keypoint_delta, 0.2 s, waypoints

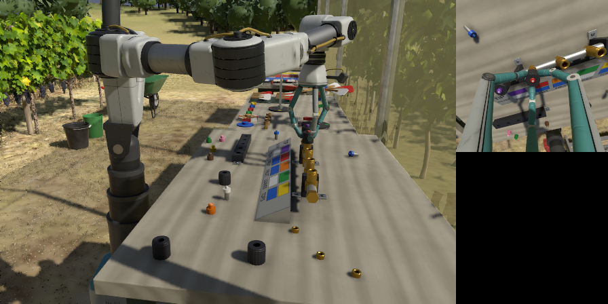R 235 285 1013, -1 100 0, -86 -1 -51, 25, tips 0 -17 199, 17 11 199, -17 10 199. Base. Camera 387, 0 31 95, 100 0 0

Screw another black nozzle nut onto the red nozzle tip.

R500501499493500477508501523t500521492i467483485m531484486 B500501500
